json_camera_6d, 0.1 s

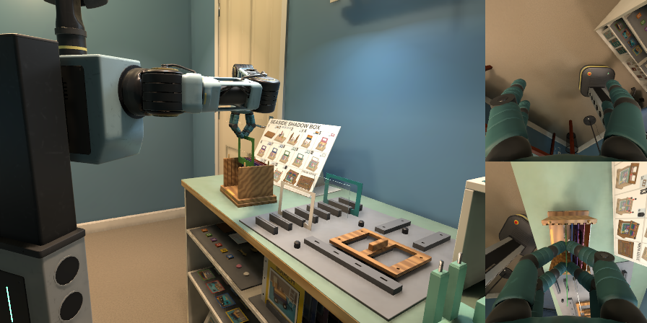R -3 -102 1165, -2 98 21, 93 -6 36, 0, tips 19 -6 130, 19 7 131, -19 7 130, -19 -6 131. L -685 -204 1208, -2 98 21, 94 9 -33, 112, tips 19 66 131, 19 -66 131, -19 -66 131, -19 66 131. Base. Camera 1203, 2 -98 -21
{"right": {"position": [-0.003, -0.102, 1.165], "rotation": [-0.365, -0.198, 0.910, 0.931, -0.061, 0.360], "gripper": 0.000, "thumb": [0.019, -0.006, 0.130], "index": [0.019, 0.007, 0.131], "middle": [-0.019, 0.007, 0.130], "ring": [-0.019, -0.006, 0.131]}, "left": {"position": [-0.685, -0.204, 1.208], "rotation": [0.340, -0.193, 0.920, 0.940, 0.087, -0.329], "gripper": 0.112, "thumb": [0.019, 0.066, 0.131], "index": [0.019, -0.066, 0.131], "middle": [-0.019, -0.066, 0.131], "ring": [-0.019, 0.066, 0.131]}, "base": [0.000, 0.000, 0.000]}

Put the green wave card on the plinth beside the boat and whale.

{"right": {"position": [-0.003, -0.089, 1.167], "rotation": [-0.365, -0.200, 0.909, 0.931, -0.063, 0.360], "gripper": 0.000, "thumb": [0.019, 0.002, 0.127], "index": [0.019, -0.007, 0.125], "middle": [-0.019, -0.004, 0.125], "ring": [-0.019, 0.006, 0.125]}, "left": {"position": [-0.686, -0.204, 1.208], "rotation": [0.340, -0.193, 0.920, 0.940, 0.087, -0.329], "gripper": 0.112, "thumb": [0.019, 0.066, 0.131], "index": [0.019, -0.066, 0.131], "middle": [-0.019, -0.066, 0.131], "ring": [-0.019, 0.066, 0.131]}, "base": [0.000, 0.000, 0.000]}
